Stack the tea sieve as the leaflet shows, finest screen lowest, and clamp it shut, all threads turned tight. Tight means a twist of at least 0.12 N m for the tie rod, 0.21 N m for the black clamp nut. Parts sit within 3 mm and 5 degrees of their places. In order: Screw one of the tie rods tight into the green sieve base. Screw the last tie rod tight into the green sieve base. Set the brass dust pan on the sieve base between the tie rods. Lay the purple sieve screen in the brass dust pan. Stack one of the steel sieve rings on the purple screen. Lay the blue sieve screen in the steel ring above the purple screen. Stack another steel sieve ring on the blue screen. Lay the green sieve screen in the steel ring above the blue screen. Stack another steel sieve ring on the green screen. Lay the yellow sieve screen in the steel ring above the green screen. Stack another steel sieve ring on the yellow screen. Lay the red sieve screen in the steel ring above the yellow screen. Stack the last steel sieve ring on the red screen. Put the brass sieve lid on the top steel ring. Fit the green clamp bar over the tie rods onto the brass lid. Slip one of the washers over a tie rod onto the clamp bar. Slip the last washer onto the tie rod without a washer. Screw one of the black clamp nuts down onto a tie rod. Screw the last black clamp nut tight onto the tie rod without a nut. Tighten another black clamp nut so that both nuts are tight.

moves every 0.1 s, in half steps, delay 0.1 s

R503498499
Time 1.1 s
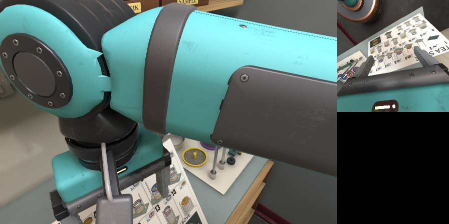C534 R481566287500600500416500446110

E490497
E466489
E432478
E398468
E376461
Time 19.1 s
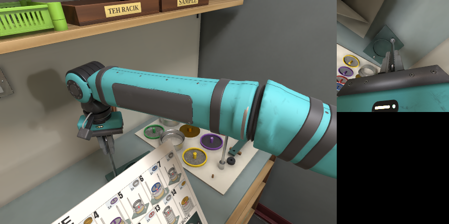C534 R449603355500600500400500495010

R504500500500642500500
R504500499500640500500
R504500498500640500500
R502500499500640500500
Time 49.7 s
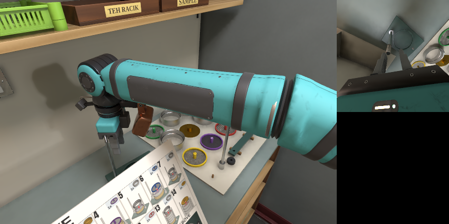C534 R459599355500600500501500600034

R526496500500446500500
R528496502500428500500
R532496503500412500500
R536496503500400500500
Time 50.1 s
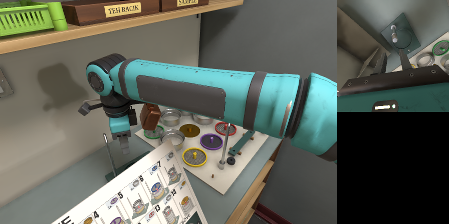C534 R463599355500600500468500595034

R540496504502392501500
R541496502502388501500
R543496503502386501500
R544494506500386500500
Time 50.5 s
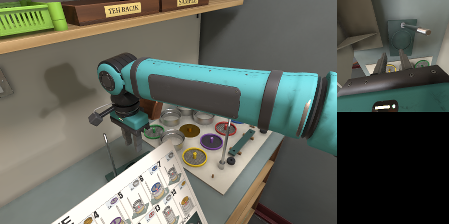C534 R469599356500600500418500557034

R548494507500386500500
R550494509500386500500
R552494509500386500500
R556492511500386500500
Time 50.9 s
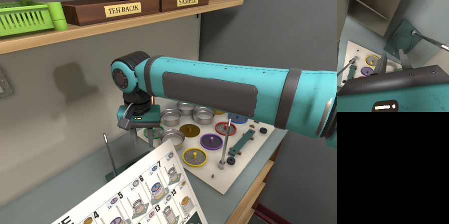C534 R477598357500600500400500492034

R561492514502386500500
R567490519502386501500
R574488520500386500500
R581484524500386500500
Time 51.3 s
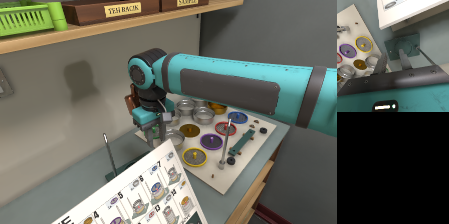C534 R487597360500600500427500431034

R586482528500386500500
R595478528500386500500
R601472530500386500500
R605466530500386500500
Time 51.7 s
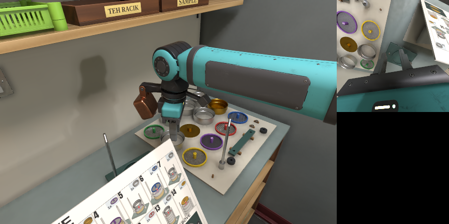C534 R502595364500600500487500401034

R606462529502386500500
R604460525502386500500
R602458522502386499500
R598458518501386498500
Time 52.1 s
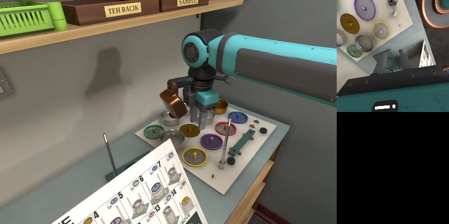C534 R520589369499600500552501415034

R594460517501388498500
R586468511500392497500
R577478510502398499500
R562494506501410497500
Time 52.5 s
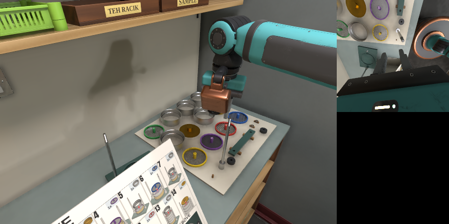C534 R535583372499600500593501465034

R550504506499426498500
R535510503500446498500
R522510501500464498500
R512506500500480500500
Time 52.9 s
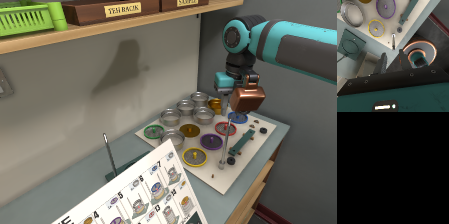C534 R543583373499600500600501506034

hold
R502500500
hold
hold
hold
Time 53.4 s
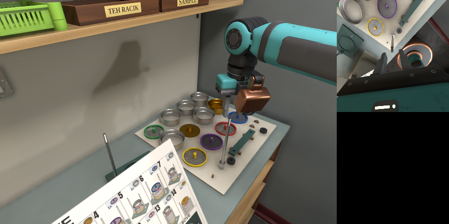C534 R544584374499600500599501512034

hold
R499498496
hold
hold
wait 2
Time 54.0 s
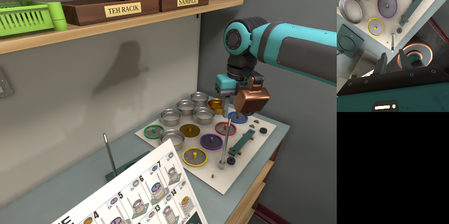C534 R544584373499600500599501512034

R500512500
R500528500
R500548502502500498500
R502558502
R502562500
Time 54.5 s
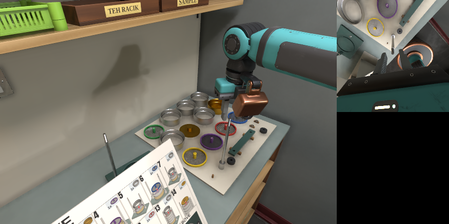C534 R544588374500600500599500512034

R500560500500498500500
R500558498
R500554498
R502548498
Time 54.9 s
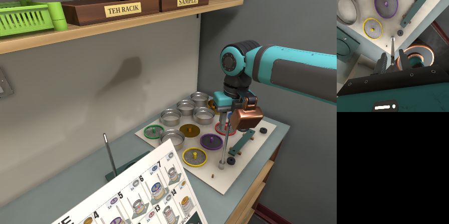C534 R544599374500600500599500513034

R502536498
R502522498
hold
hold
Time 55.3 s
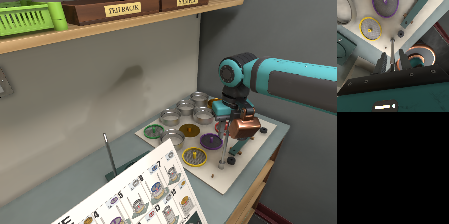C534 R544607374500600500599500513034

R500498498500500500466
hold
hold
hold
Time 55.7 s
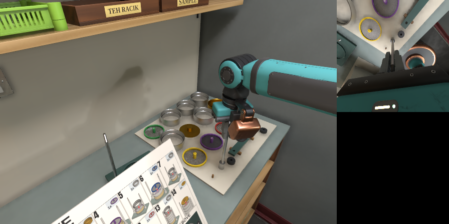C534 R544607374500600500599500513010

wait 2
R502484498
R500468500
R496456499
R488456498500498500500
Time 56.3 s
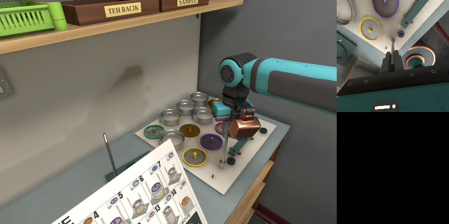C534 R544605374500600500599500513010

R468468500500494500500
R445480501502490500500
R415490502500484500500
R390494502500480500500
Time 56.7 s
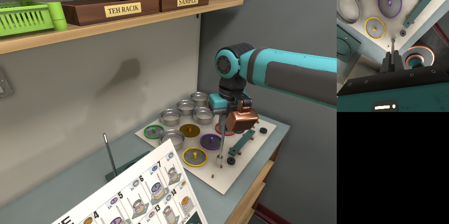C534 R539600374500600500599500516010

R365494503500476500500
R352494504500474502500
R344494505500472502500
R342494505499470502500
